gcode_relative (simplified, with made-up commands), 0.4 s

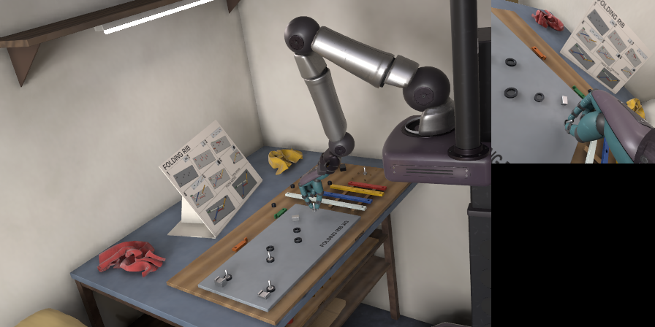R 435 -17 834, 0 0 -100, 100 -1 0, 0, tips 15 36 125, 16 55 126, 7 44 71, -10 41 64, -21 39 58. Base. Camera -252 1378 1661, 50 -77 -38, -86 -47 -18

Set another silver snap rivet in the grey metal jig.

G91 G1 X30.9 Y90.3 Z-1.1 A-0.3 B0.2 C10.3 S0.0
